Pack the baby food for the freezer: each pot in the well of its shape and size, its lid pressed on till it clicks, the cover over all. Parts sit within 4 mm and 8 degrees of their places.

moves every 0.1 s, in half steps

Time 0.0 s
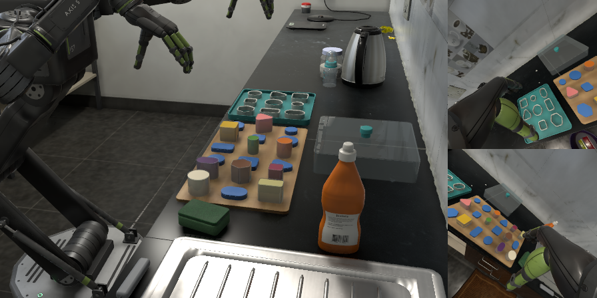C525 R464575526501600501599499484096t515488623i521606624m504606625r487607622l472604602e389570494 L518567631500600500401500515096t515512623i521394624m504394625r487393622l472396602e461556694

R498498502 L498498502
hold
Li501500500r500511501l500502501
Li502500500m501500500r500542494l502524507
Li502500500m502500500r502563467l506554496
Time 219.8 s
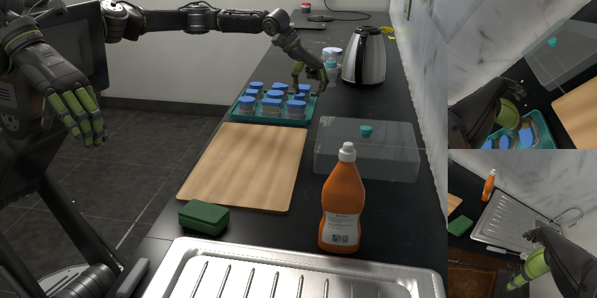C525 R438575436501600500586500449096t515488623i521606624m504606625r487607622l472604602e356571433 L562620605500600501403500523043t515482624i524425625m506425625r490460566l479461560e476576659

L538498408t500498500i500502500m500501500r500500501l501500500
L538496410500502498500t500493499i500505500m500505499r500500499l500500499
L538496410t501482496i499511498m500511497r500500497l500500498
L538496408500502500500t500501500i500499500m500499500r500500501l500500501
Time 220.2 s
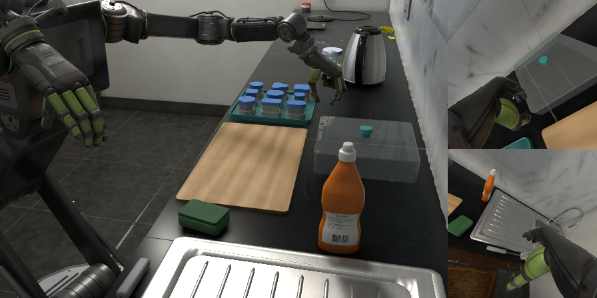C525 R438575436501600500586500449096t515488623i521606624m504606625r487607622l472604602e356571433 L569619588500600501403500524028t515473623i523431625m506430624r490460564l479461558e487581642

L538498408502502500500r500500502l500500501
L540498408m500494502r500500502
L538498412500502498500
L532498423
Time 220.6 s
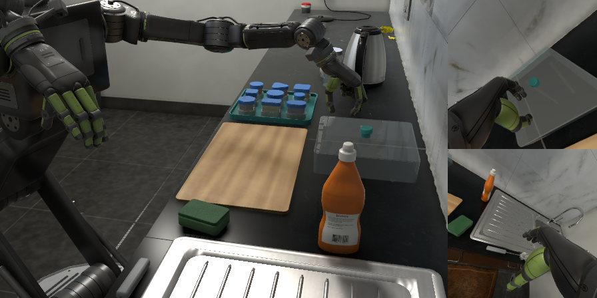C525 R438575436501600500586500449096t515488623i521606624m504606625r487607622l472604602e356571433 L578619569499600501403499526039t515480624i524426625m506425625r490460566l478461559e494581620

L526498438500502498500
L520496455
L514498470
L506498485
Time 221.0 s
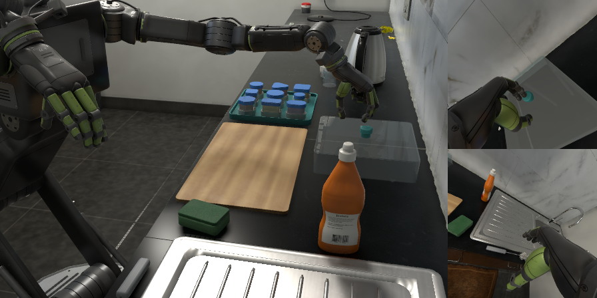C525 R438575436501600500586500449096t515488623i521606624m504606625r487607622l472604602e356571433 L583619557500600501404499527040t515480624i524426625m506425625r490460566l478461559e496578605

hold
hold
hold
hold
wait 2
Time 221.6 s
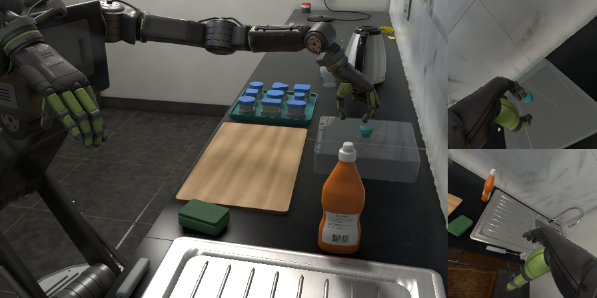C525 R438575436501600500586500449096t515488623i521606624m504606625r487607622l472604602e356571433 L583619557500600501404500527040t515480624i524426625m506425625r490460566l478461559e496578605

L499498504
hold
L498498502
hold
hold
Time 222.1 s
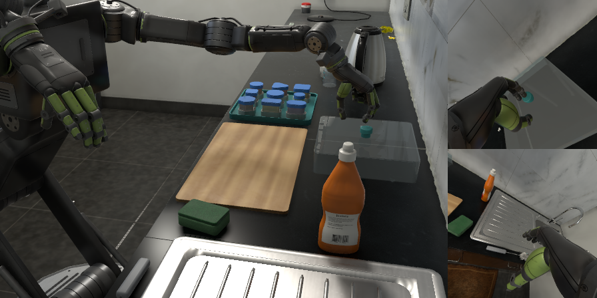C525 R438575436501600500586500449096t515488623i521606624m504606625r487607622l472604602e356571433 L583619557500600501404500527040t515480624i524426625m506425625r490460566l478461559e496578605

B504500500
B513501500
B522502500
B524503500
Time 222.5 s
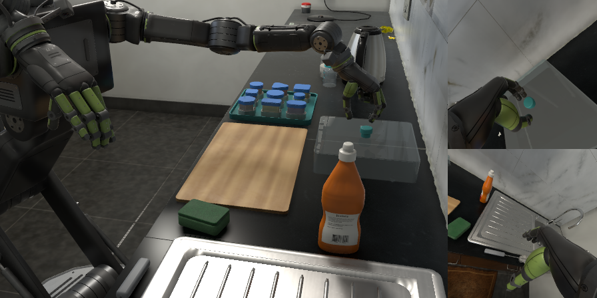C525 R443575434501600500586499449096t515488623i521606624m504606625r487607622l472604602e360571430 L589619555501600501404500527040t515480624i524426625m506425625r490460566l478461559e500578602

B517502500
hold
hold
hold
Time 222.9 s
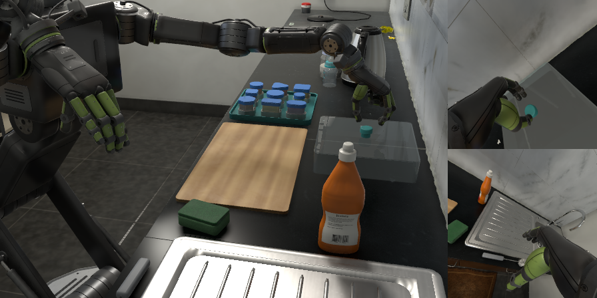C525 R446575433501600500586499449096t515488623i521606624m504606625r487607622l472604602e364571429 L592619554500600501404500526040t515480624i524426625m506425625r490460566l478461559e505578602

hold
hold
hold
hold
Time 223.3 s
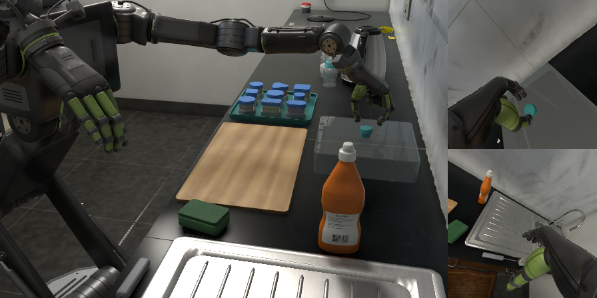C525 R446575432500600501586500449096t515488623i521606624m504606625r487607622l472604602e364571429 L592620553500600501404500527040t515480624i524426625m506425625r490460566l478461559e504578600

hold
hold
L496496503
hold
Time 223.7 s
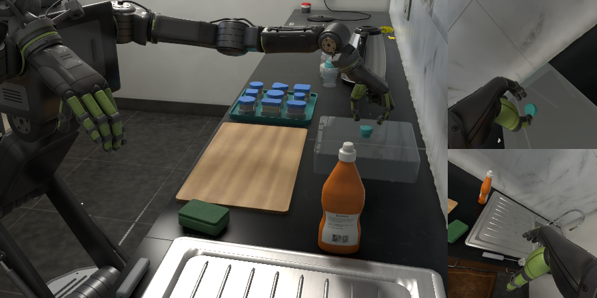C525 R446575432501600500586499449096t515488623i521606624m504606625r487607622l472604602e364571429 L592619553500600501404500527040t515480624i524426625m506425625r490460566l478461559e504578601

hold
hold
hold
hold
R498498502
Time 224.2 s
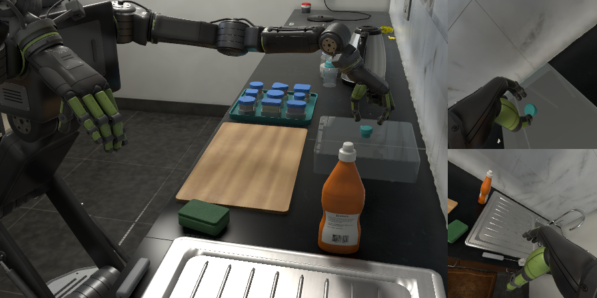C525 R446575432501600500586500449096t515488623i521606624m504606625r487607622l472604602e364571429 L592619553500600501404500527040t515480624i524426625m506425625r490460566l478461559e504578601

hold
hold
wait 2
L492508503
L488520504498500500500
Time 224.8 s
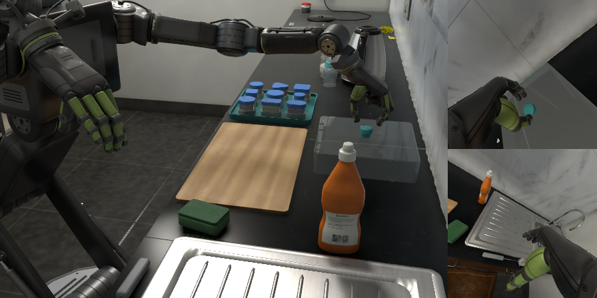C525 R446575432501600500586500449096t515488623i521606624m504606625r487607622l472604602e364571429 L591621553500600501404500527040t515480624i524426625m506425625r490460566l478461559e504579601

L493528505
L496528503
L498522500
L498514500
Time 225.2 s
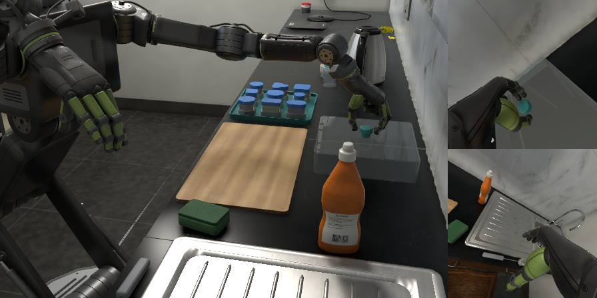C525 R446575432501600500586500449096t515488623i521606624m504606625r487607622l472604602e364571429 L591626553500600500404500527040t515480624i524426625m506425625r490460566l478461559e504582602

L498506500
hold
hold
Lt500494500i500505500m500506500
Lt500488500i500511500m500512500
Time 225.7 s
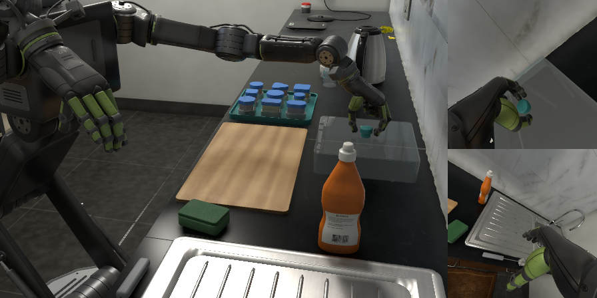C525 R446575432501600500586500449096t515488623i521606624m504606625r487607622l472604602e364571429 L591627553500600500404500527037t515479624i524427625m506427625r490460566l478461559e504582602

Lt500489500i500512500m500512500
Lt500499500i499500500m500501499
Lt501486495i499502498m500505496r500500498l501499498
Lt503473489i498509496m499512493r500500497
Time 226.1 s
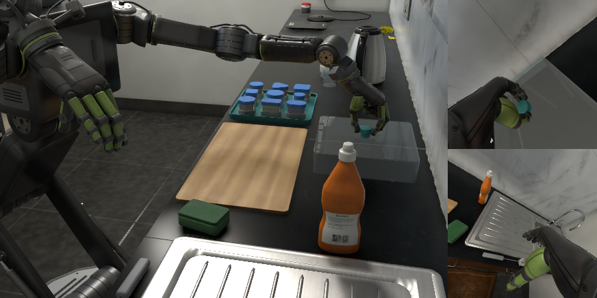C525 R446575432501600500586500449096t515488623i521606624m504606625r487607622l472604602e364571429 L591627553500600501404500527025t515473624i523434625m506432625r490460566l479461559e504582602

L498494502t503468487i498513495m499516493r500500497l501500497
L498476502t503474490i499512496m499515494r500500497l501500498
L499454504t503471488i499515495m500518493r500500497l500500498
L495430509t502475490i499513496m500516494r500500497l500500498
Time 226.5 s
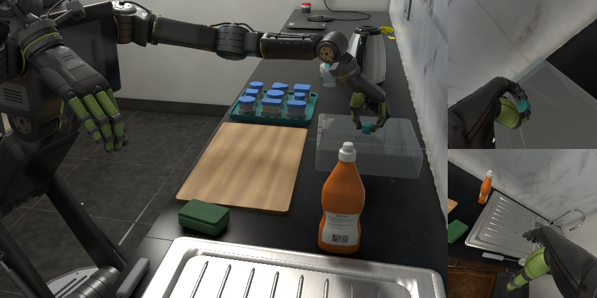C525 R446575432501600500586500449096t515488623i521606624m504606625r487607622l472604602e364571429 L591625553500600501404500527022t516470623i523435624m505432625r490460562l479460556e504581603

L488416518t501478492i498510497m500515495r500500497l500500498
L475420540t501474490i498511497m500516494l500499498
L462438564t502471488i498513496m500518493r500499497l500499498
L455464583t502469487i498515495l500499498e485498597
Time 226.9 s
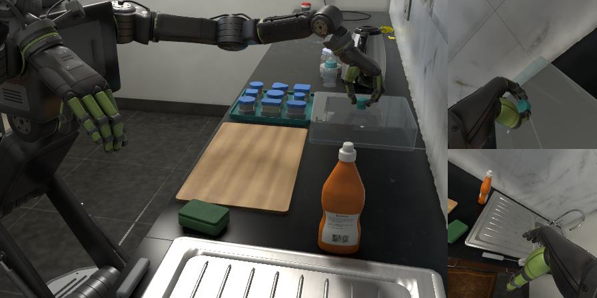C525 R446575432501600501586500449096t515488623i521606624m504606625r487607622l472604602e364571429 L586608561501600501404500526022t516470623i524435624m506432625r490460558l479460553e504577614

L452486588m499519492l500499498e474504603
L448498592r499499499e469506599
L448498590i498514495l500499499e461502596
L448498590
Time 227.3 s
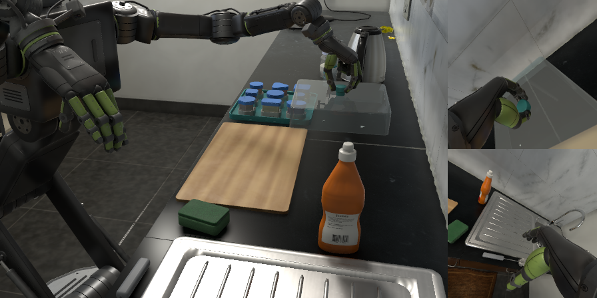C525 R446575433501600500586500449096t515488623i521606624m504606625r487607622l472604602e364571429 L576607580501600501404501526021t516470623i524436624m506432625r490458557l478458551e497578636

L448498590r500498499
L450498590
L450496588
L450496588
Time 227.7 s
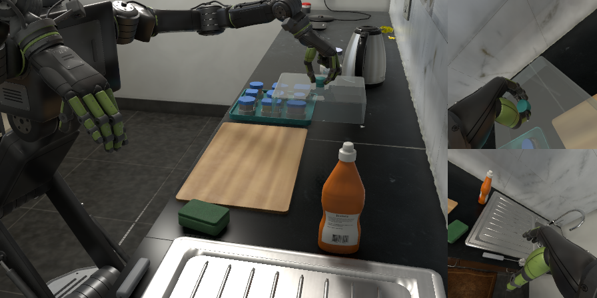C525 R446575433501600500586500449096t515488623i521606624m504606625r487607622l472604602e364571429 L565607599501600500404500526021t516470623i524436624m506432625r490457556l478458551e485575655

L450496588
L450496588
L448496590500502500500
L448496588
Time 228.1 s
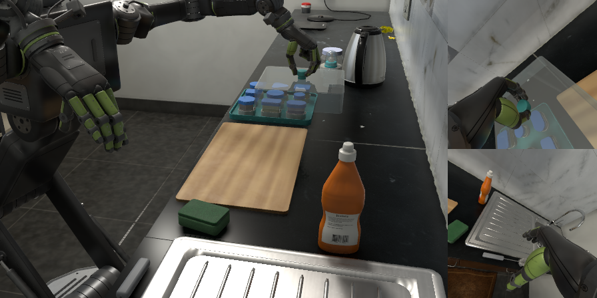C525 R446575433501600500586500449096t515488623i521606624m504606625r487607622l472604602e364571429 L555607618501600500404500527021t516470623i524436624m506432625r490457556l478458551e469566669

L450496588
L449496586e424456533
L449498586
L456500575
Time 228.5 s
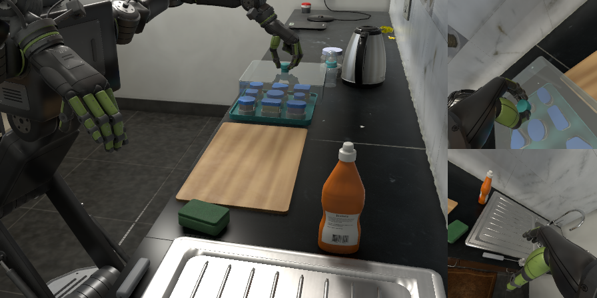C525 R446575433501600500586500449096t515488623i521606624m504606625r487607622l472604602e364571429 L544607637501600500404501527021t516470623i524436624m506432625r490457556l478458551e453555677

L464508560
L479514535
L488516518
L497510505
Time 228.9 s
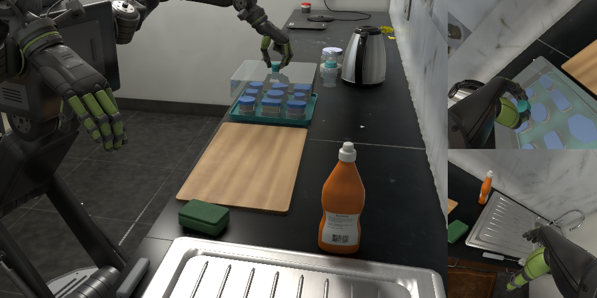C525 R446575433501600500586500449096t515488623i521606624m504606625r487607622l472604602e364571429 L539610646500600500404500527021t516470624i524436624m506432625r490457556l478458551e445552678

L498502500
hold
hold
hold
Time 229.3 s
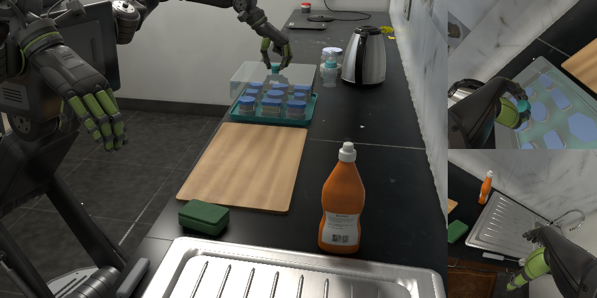C525 R446575433501600500586500449096t515488623i521606624m504606625r487607622l472604602e364571429 L539611646500600500404500527021t516470624i524436624m506432625r490457556l478458551e445552678

hold
L499496496
hold
L499496496
hold
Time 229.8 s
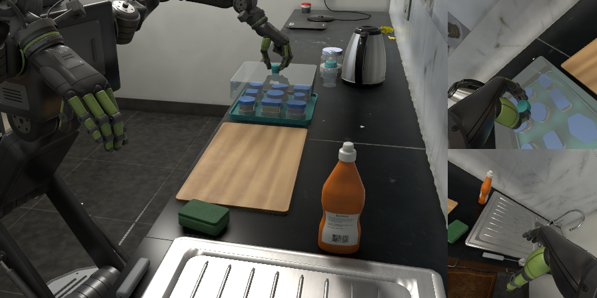C525 R446575433501600500586500449096t515488623i521606624m504606625r487607622l472604602e364571429 L539611646500600500404500527021t516470624i524436624m506432625r490457556l478458551e446552678

hold
hold
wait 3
L498498498
L498502498502502502500
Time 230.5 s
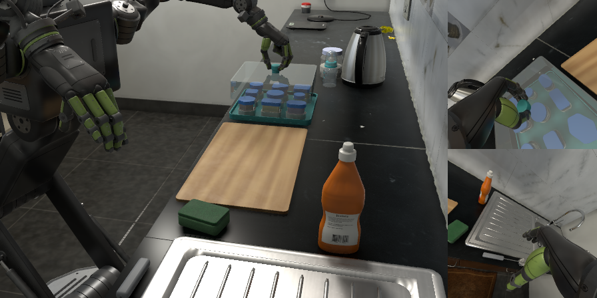C525 R446575433501600500586500449096t515488623i521606624m504606625r487607622l472604602e364571429 L539611646500600500404500527021t516470623i524436624m506432625r490457556l478458551e446552678

L500506498503504504500
L500508500
L500508500
L500508500500500500500
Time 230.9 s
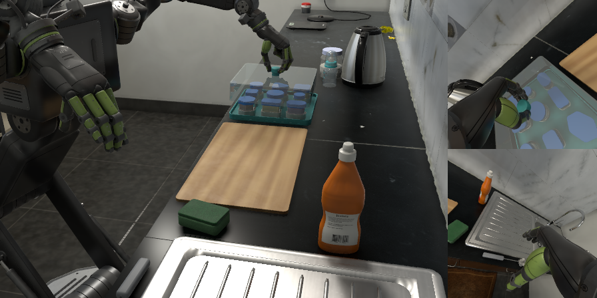C525 R446575433501600500586500449096t515488623i521606624m504606625r487607622l472604602e364571429 L539614646498600501404498529021t516470624i524436624m506432625r490457556l478458551e447553678

L498508500
L498506500500500502500
L500506500
L500508498
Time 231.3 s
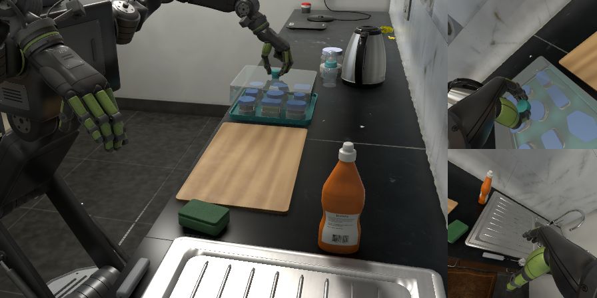C525 R446575433501600500586500449096t515488623i521606624m504606625r487607622l472604602e364571429 L539616646497600501404497529021t516470624i524436624m506432625r490457556l478458551e448553678

L498508498498500500500
L498508500
L500506500
L500506498
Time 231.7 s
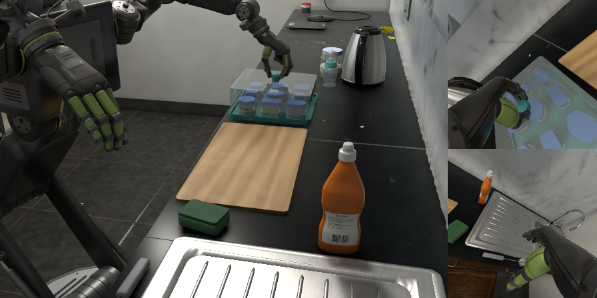C525 R446575433501600500586500449096t515488623i521606624m504606625r487607622l472604602e364571429 L540619646497600500404497529021t516470623i524436624m506432625r490457556l478458551e449553678

L498508498
L498508500
L498508500
L502504502
